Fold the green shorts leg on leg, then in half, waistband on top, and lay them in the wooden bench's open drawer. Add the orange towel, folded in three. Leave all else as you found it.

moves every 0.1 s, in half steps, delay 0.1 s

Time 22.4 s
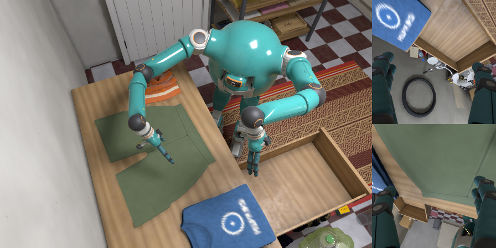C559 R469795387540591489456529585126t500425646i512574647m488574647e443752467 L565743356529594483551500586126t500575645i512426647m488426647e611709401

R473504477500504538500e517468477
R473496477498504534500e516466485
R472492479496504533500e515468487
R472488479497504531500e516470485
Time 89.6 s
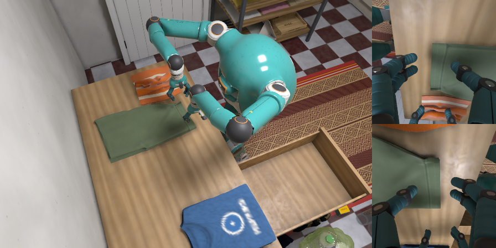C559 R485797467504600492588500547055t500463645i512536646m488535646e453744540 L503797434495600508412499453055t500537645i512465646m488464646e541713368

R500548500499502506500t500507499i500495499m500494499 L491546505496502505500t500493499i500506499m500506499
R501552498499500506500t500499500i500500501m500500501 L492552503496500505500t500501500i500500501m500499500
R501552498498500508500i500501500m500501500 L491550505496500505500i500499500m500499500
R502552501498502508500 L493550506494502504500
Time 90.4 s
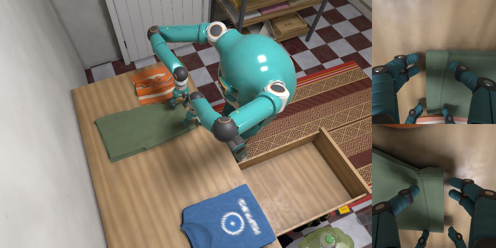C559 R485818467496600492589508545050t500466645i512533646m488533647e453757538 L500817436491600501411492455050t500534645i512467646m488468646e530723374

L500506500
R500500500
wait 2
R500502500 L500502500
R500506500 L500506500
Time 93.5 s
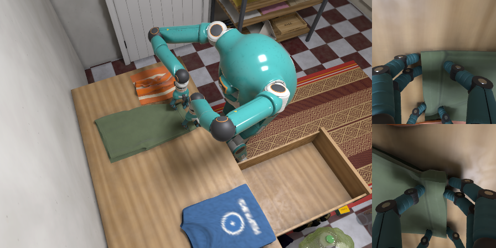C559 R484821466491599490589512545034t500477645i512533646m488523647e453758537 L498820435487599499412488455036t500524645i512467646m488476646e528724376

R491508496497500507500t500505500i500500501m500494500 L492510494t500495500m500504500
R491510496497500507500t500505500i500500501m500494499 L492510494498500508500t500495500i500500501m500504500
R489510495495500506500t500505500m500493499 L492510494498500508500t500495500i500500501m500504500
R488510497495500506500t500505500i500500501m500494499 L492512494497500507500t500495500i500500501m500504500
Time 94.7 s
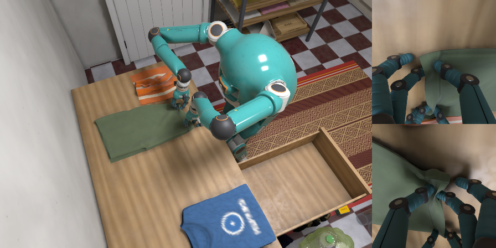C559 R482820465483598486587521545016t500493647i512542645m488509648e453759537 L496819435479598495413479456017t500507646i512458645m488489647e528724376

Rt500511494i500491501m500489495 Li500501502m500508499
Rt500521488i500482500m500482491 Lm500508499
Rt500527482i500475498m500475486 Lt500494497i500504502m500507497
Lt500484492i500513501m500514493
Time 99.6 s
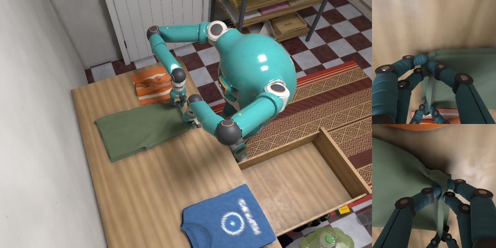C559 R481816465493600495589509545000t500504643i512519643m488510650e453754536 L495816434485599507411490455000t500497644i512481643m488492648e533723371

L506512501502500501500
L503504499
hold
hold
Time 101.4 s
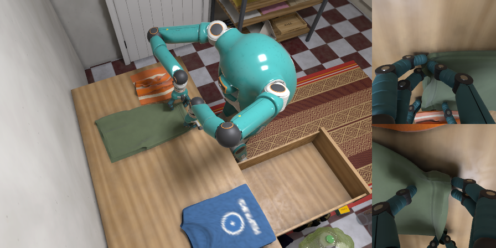C559 R482819467492600496589509545058t500462646i512536647m488537647e453756535 L496819434484598509411489455000t500497643i512481643m488493648e533725370

hold
R504500502
hold
R502502501
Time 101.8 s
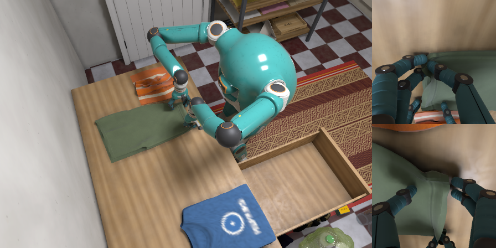C559 R483819467492600496589509545058t500462646i512536647m488537647e453756535 L496819434484598509411489455000t500497643i512481643m488493648e533725370

R502502501
R504502502
hold
R502500501
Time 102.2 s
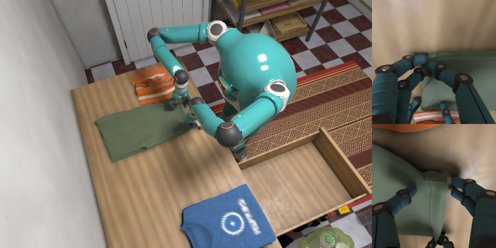C559 R484819467492600496589509545058t500462646i512536647m488537647e453757535 L496819434484598509411489455000t500497643i512481643m488493648e533725370

hold
hold
R498504499501502498500
R498506499502502496500
R498506499503500495500
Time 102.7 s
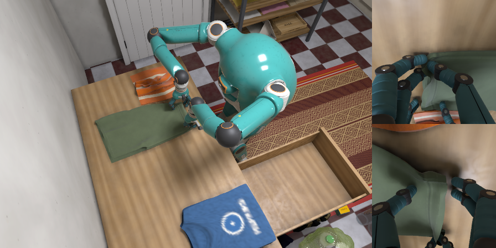C559 R484820467492600497589508545058t500462646i512536647m488537647e453757535 L496819434484598509411489455000t500497643i512481643m488493648e533725370

R496506498
R498504499501500498500
R500502500
hold
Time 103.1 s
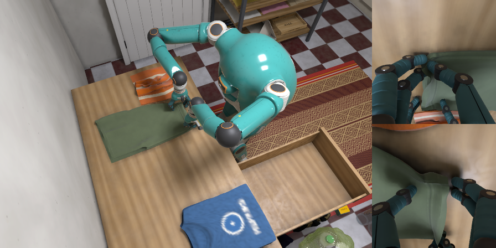C559 R483821467495600498589505545058t500462646i512536647m488537647e453757535 L496819434484598509411489455000t500497643i512481643m488493648e533725370

hold
hold
R500502500
hold
R500502500
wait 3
R500504500
Ri500501500
hold
hold
R498504499t500509500i500492500m500492500
Rt500512500i500488500m500488500
R496504498t500512500i500488500m500488500
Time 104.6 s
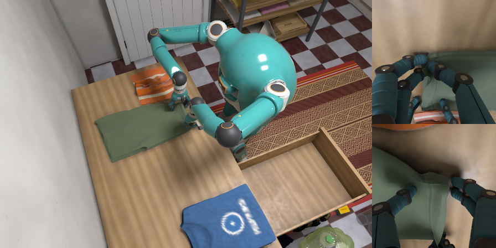C559 R483821467496600498589505545056t500463646i512536647m488537647e453758535 L496819434484598509411489455000t500497643i512481643m488493648e533725370

R496504498t500506500i500489500m500489500
R496504498t500507499i500495500m500495500
R498504499t500507499i500496500m500495500
R496504498500500500500t500512497i500492498m500493498
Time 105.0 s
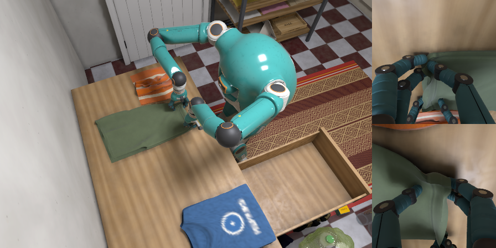C559 R482821466495600498589506545035t500472646i512524647m488524647e453758535 L496819434484598509411489455000t500497643i512481643m488493648e533725370

R496504498t500521492i500484495m500486495
R498504499500500500500t500526490i500480493m500482494
R498502499t500516494i500487496m500488496
R496500498499500502500t500505500i500496500m500496500
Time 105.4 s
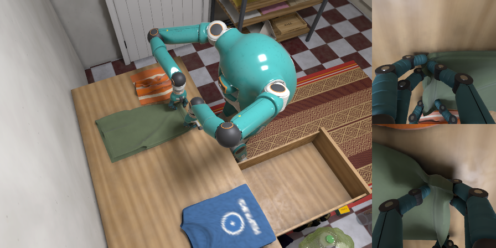C559 R482822466495600498589506545006t500489641i512512643m488512643e453758535 L496819434484598509411489455000t500497643i512481643m488493648e533725370

R496500498t500500502i500499501m500500501
R496500498t500498502i500500501m500501501
R496502498t500497502i500500501m500500501
Rt500496502i500500501m500501501
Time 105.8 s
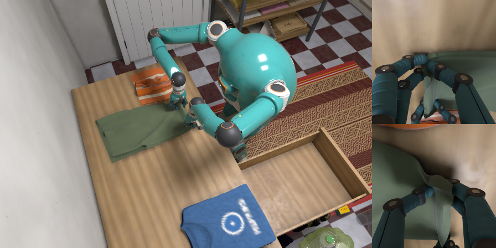C559 R481821466494600497589507545004t500491642i512512645m488512644e453758535 L496818434484598509411489455000t500497643i512481643m488493648e533725370

Rt500496502i500501501m500501501
Rt500496502m500501501
Rt500496502
Rt500498501i500499500m500499500
R498502499t500506498i500493498m500493498
Rt500515493i500486494m500486494
Rt500520490i500482492m500482492
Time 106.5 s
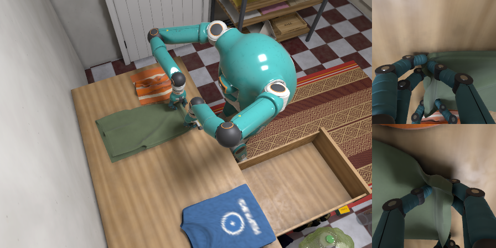C559 R481821466494600497589507545006t500489643i512512646m488512646e453758535 L496819434484598509411489455000t500497643i512481643m488493648e533725370

Rt500519490i500484492m500484493
R500502500
R498502499i500485493
hold
R498504499t500518490
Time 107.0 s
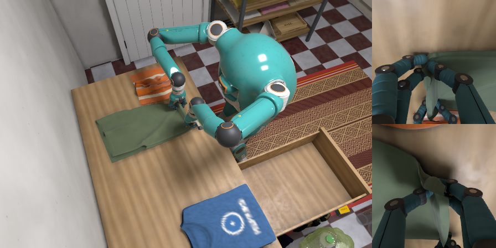C559 R480821465494600497589507545000t500492642i512508644m488509644e453758535 L496819434484598509411489455000t500497643i512481643m488493648e533725370

R496504498
R496502498i500484493
R496502498t500518490
hold
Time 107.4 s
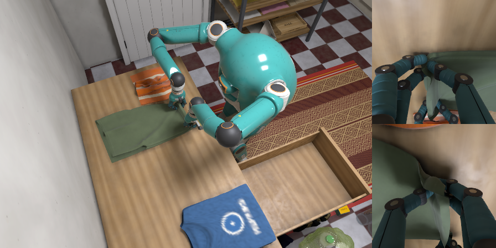C559 R480821465494600497589507545000t500492642i512508645m488509644e453758535 L496819434484598509411489455000t500497643i512481643m488493648e533725370

hold
Rm500484493
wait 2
R496498498 L498496499
R495490497498500499500 L496490498
R495482497 L493484497499500497500
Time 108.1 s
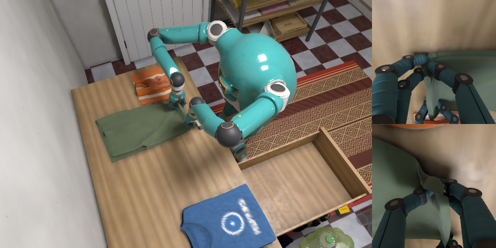C559 R479821465494600497589507545000t500492642i512508645m488508645e453757535 L496818434484598509411489455000t500497643i512481643m488493648e534724370

R495476497498500499500t500518490 L493480497
R493474497 L493478497499500497500
R493472497498500499500 L491478496497500497500
R493472497t500518490 L491478496497500497500
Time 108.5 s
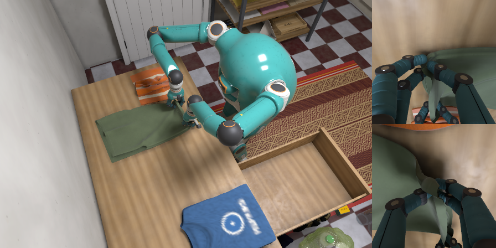C559 R478815464494600496589507545000t500493642i512507645m488507644e453755535 L495813433486599508411491455000t500497643i512481643m488493648e534722370

R493474497498500499500i500485493e497478503 L493478497499500497500
R493474497 L494478495499500497500e504486502
R495474497498500499500 L493480497499500497500e500486504
R495476497 L493482497499500497500e500490504
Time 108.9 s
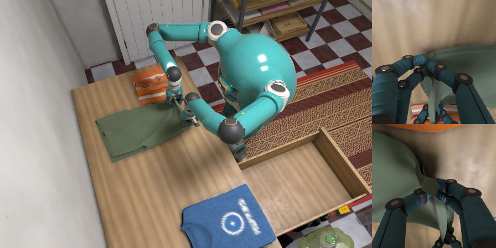C559 R477809463495600494589507545000t500493642i512507645m488507644e452751536 L493808432488599507411492455000t500497643i512481643m488493648e535719370

R496486498 L496492498499500497500e499496502
L496496498
Rm500485493
R500500500
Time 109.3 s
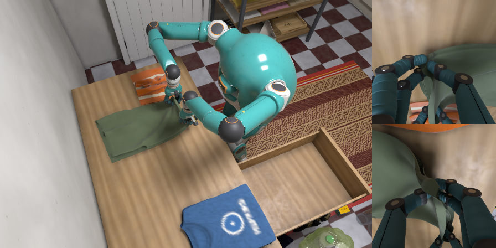C559 R476807463495600494589507544000t500493642i512507645m488507644e453748536 L492806432489599506411493455000t500497643i512481643m488493648e535718371

hold
R500500500 L502500501
R502506501498500499500i500484493 L504506502498500499500
R505514504496500498500 L505516503497500497500
R506522505495500497500t500519490 L511526505494500495500
R508528506493498497500 L513532506492498494500
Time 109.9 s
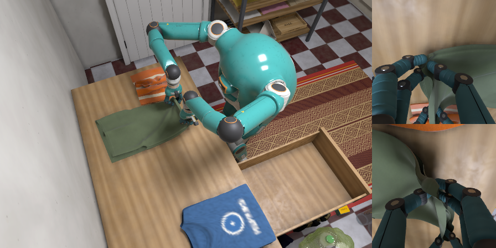C559 R476808463496600493589507544000t500493642i512507645m488507645e453749537 L493808432490599505411493456000t500497643i512481643m488493648e534718372

R510530507494498495500i500484492 L514536508492498494500
R508530506493500497500t500519489m500484492 L513534506494498495500
R506524505495500497500 L511528505495500496500
R505516504496498498500 L509520504495500497500
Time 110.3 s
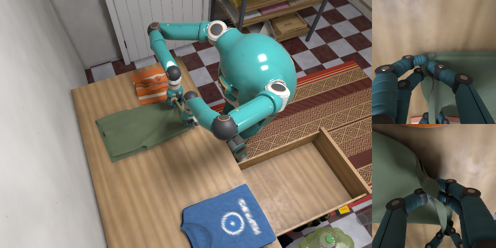C559 R479815464499599488589507545000t500493643i512507645m488507645e453753541 L496815434494600499411494455000t500497643i512481643m488493648e529722376

R503508503 L505510503
hold
R500500500
hold
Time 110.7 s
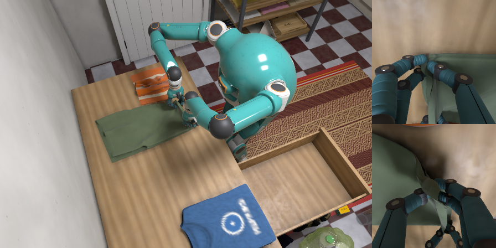C559 R479817465499599486589507545000t500493643i512507645m488507645e454755543 L497818435495600497411494455000t500497643i512481643m488493648e527723377

Lt500481487m500526487
Lt500494494i500498501m500514493
L503502499t500520502i500489503m500490499
Lt500537503i500483503m500478499
Lt500537503i500485502m500468499
Lt500528500
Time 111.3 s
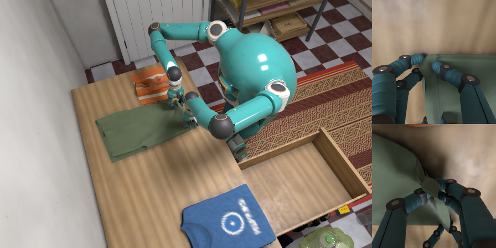C559 R479817465499599486589507545000t500493643i512507645m488507645e454755543 L497818434495600497411494455017t500513645i512472646m488486647e527723377

Lt500512499m500487499
Lt500504500m500496500
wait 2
L502500501
L504500502
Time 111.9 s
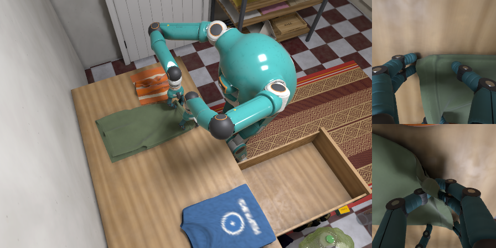C559 R479817465499599486589507545000t500493643i512507645m488507645e454755543 L497818434495600497411494455058t500538646i512464646m488462647e527723377

L504500502501500498500
L504502502
hold
L504502502
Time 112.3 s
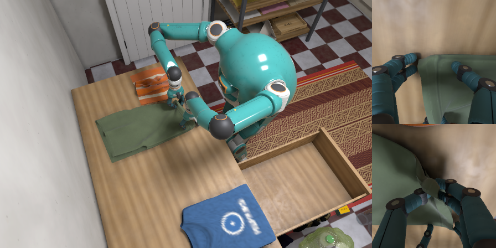C559 R479817465499599486589507545000t500493643i512507645m488507645e454755543 L498819435496600497411495455058t500538646i512464646m488463647e527723377

Le498494504
L502500501
L504500502
hold
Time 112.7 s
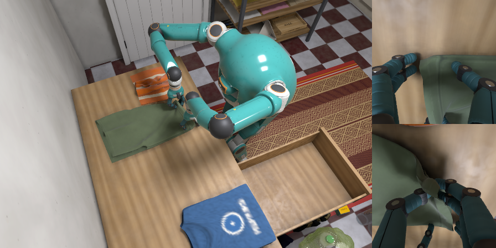C559 R479817465500599486589507545000t500493643i512507645m488507645e453756543 L498819435496600498411495455058t500538646i512463646m488463647e527723378

L504502502
L504502502
L504502502
hold
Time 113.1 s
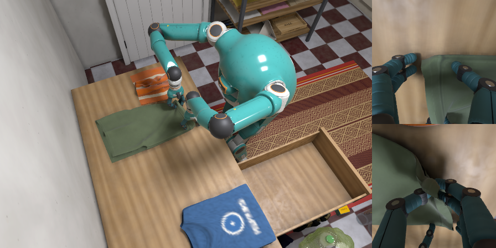C559 R479817465499599486589507545000t500493643i512507645m488507645e453755543 L499819435496600497411495455058t500538646i512463646m488463647e527723378

L502502501502502501500
hold
L500500500500500500500
hold
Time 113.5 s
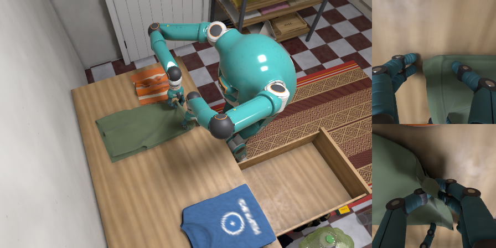C559 R479817465499599486589507545000t500493643i512507645m488507645e453755543 L499819436496600498411495455058t500538646i512463646m488463647e527723377

hold
R500500500496500498500 L495500506
R500502500495500497500 L492502514
R499502502496500498500 L492506512
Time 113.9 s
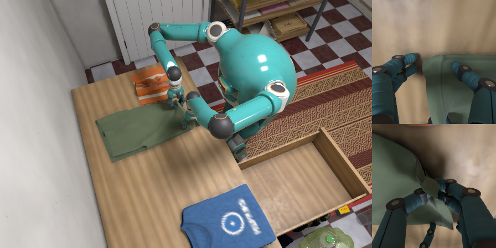C559 R479817465500599485589507545000t500493643i512507645m488507645e454756543 L499819436496600498411495455058t500538646i512463646m488463647e527723378

R500504500496500498500 L493508506
L497506503
hold
hold
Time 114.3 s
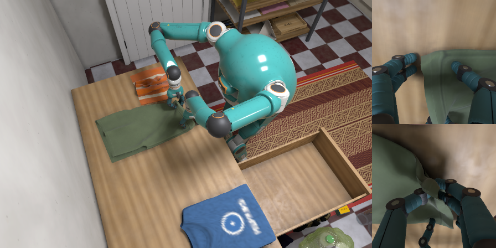C559 R479818465501598483589507545000t500493643i512507645m488507645e454756545 L498820438496600498411495455058t500538646i512463646m488463647e525724380

hold
hold
L498502499
hold
L500504500
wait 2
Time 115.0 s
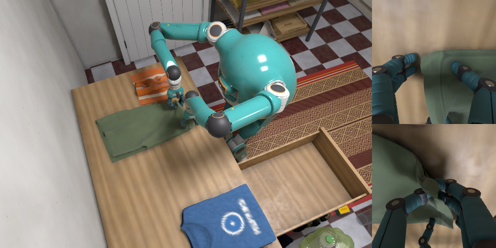C559 R479818465501598483589507545000t500493643i512507645m488507645e454756545 L497821438495600498411495455058t500538646i512463646m488463647e525724380

L498502499t500496500i500504500m500504500
L496502498t500495500i500505500m500505500
L495502497499500502500t500495500i500505500m500505500
L495502497t500495500i500505500m500505500
L495502497t500495500i500505500m500505500
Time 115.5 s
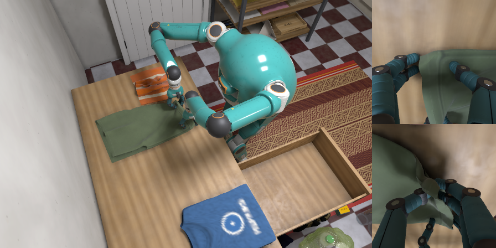C559 R479818465501598483589507545000t500493643i512507645m488507645e454756545 L496821437494600497411494455049t500534646i512468647m488467647e525724380

L495502497t500495500i500505500m500505500
L493502497t500495500i500505500m500505500
L493502497t500495500i500505500m500505500
L493502497t500495500i500505500m500505500
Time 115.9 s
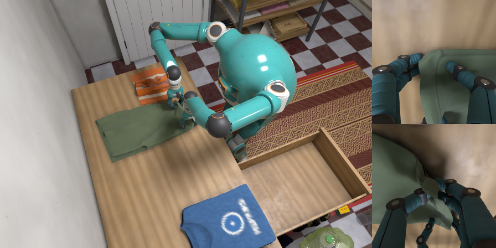C559 R479818465501598483589507545000t500493643i512507645m488507645e454756545 L495820437494600497411494455039t500528645i512473647m488472647e525724380

L493502497t500495500i500505500m500505500
L493504497500500500500t500495500i500505500m500506500
L494504495t500495500i500505500m500506500
L494502495t500495500i500506500m500506500
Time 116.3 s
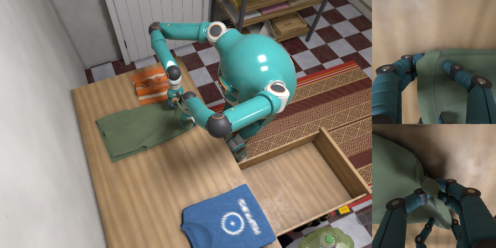C559 R479818465501598483589507545000t500493643i512507645m488507645e454756545 L494821436494600497411494455028t500523645i512478647m488478647e525725379

L493502497500500500500i500506500m500506500
L495504497t500496501i500506500m500506500
L496504498t500496500i500506499m500506499
Lt500496500i500506499m500507499
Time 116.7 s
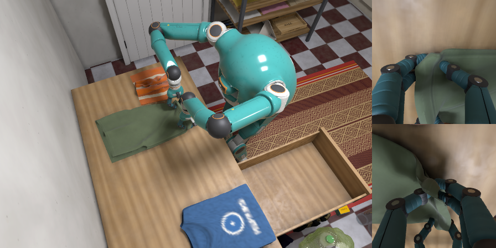C559 R479818465501598483589507545000t500493643i512507645m488507645e454756545 L492820435494600497411493455017t500517645i512483647m488483647e525725379

Lt500495500i500506499m500507499
Li500506500
Lt500501500i500505500m500506500
Li500506500m500506500
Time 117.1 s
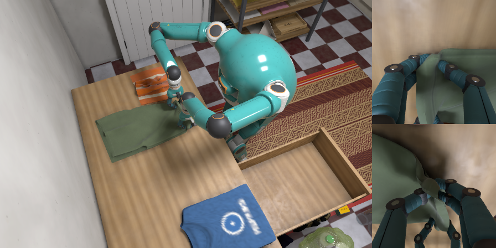C559 R479818465501598483589507545000t500493643i512507645m488507645e454756545 L492820435494600497411493455011t500515646i512488647m488487647e525725379

Li500507499m500507499
Li500507499m500508499
Li500507499m500509499
Li500507499
L500502500i500502499m500505498
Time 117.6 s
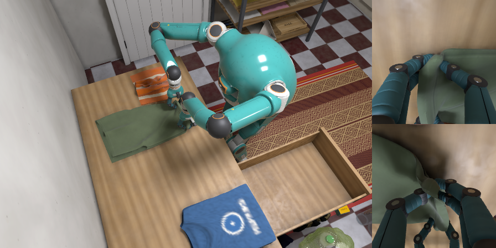C559 R479818465501598483589507545000t500493643i512507645m488507645e454756545 L492820436494600497411493455009t500518646i512493648m488492649e525725379

Lt500487496i500510495m500512494
Lt500477490i500517491m500519490
Lt500472485i500521488m500523487
Lt500473486
